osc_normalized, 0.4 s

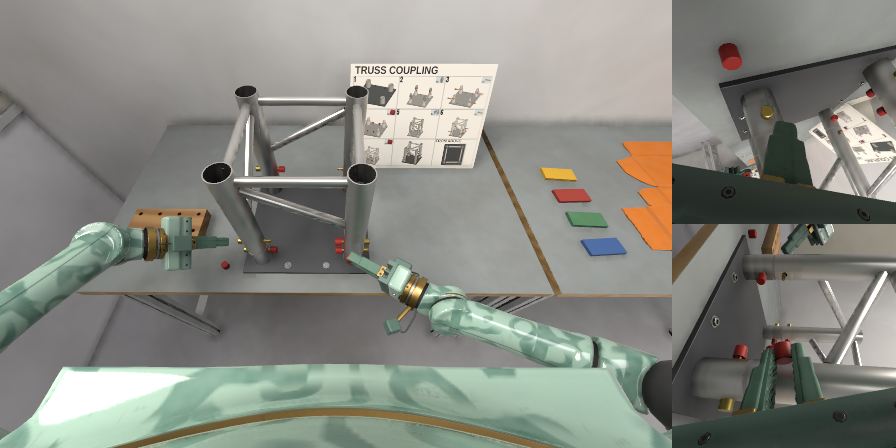R 362 -42 114, 55 83 -11, -14 22 97, 17. L 419 273 91, 37 -71 -60, 86 1 51, 0. Base. Head 0 57. Camera 118 0 636, 54 0 -84, 0 -100 0

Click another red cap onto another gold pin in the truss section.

[-0.018, 0.489, -0.070, 0.217, 0.137, -0.025, 1.00, 0.000, 0.000, 0.000, 0.000, 0.000, 0.000, 1.00, 0.000, 0.000, 0.000, 0.000, 0.000]
